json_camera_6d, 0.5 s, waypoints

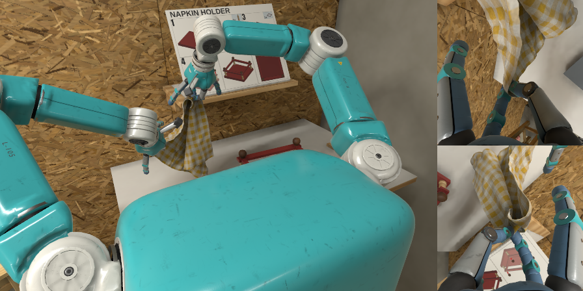R -68 -142 800, -22 51 83, -41 -82 40, 0, tips 0 0 121, 75 0 122, 0 7 123, -77 0 121. L -191 4 807, -9 22 97, 97 26 3, 0, tips 0 1 122, 75 0 122, 0 -4 127, -75 0 122. Base. Camera 603, -4 -87 -49
{"right": {"position": [-0.068, -0.142, 0.800], "rotation": [-0.885, 0.257, -0.388, -0.411, -0.821, 0.396], "gripper": 0.000, "thumb": [0.000, 0.000, 0.121], "index": [0.075, 0.000, 0.122], "middle": [0.000, 0.007, 0.123], "ring": [-0.077, 0.000, 0.121]}, "left": {"position": [-0.191, 0.004, 0.807], "rotation": [0.241, -0.942, 0.232, 0.966, 0.256, 0.035], "gripper": 0.000, "thumb": [0.000, 0.001, 0.122], "index": [0.075, 0.000, 0.122], "middle": [0.000, -0.004, 0.127], "ring": [-0.075, 0.000, 0.122]}, "base": [0.000, 0.000, 0.000]}

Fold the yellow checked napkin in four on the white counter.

{"right": {"position": [-0.061, -0.134, 0.808], "rotation": [-0.808, 0.384, -0.447, -0.551, -0.762, 0.341], "gripper": 0.000, "thumb": [0.000, 0.032, 0.086], "index": [0.075, 0.000, 0.122], "middle": [0.000, -0.036, 0.065], "ring": [-0.078, 0.000, 0.122]}, "left": {"position": [-0.216, -0.011, 0.790], "rotation": [0.452, -0.836, 0.310, 0.890, 0.447, -0.093], "gripper": 0.000, "thumb": [0.000, -0.033, 0.085], "index": [0.076, 0.000, 0.122], "middle": [0.000, 0.050, 0.055], "ring": [-0.076, 0.000, 0.122]}, "base": [0.000, 0.000, 0.000]}
